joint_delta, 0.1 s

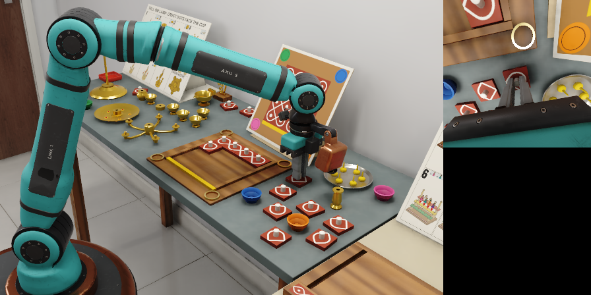R joints 31 13 97 0 71 48, 669 -363 27, 0 0 -100, 98 18 0, 11. Camera -83 -1249 703, 45 76 -46, 86 -51 0

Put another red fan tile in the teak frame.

R496485490500524504489
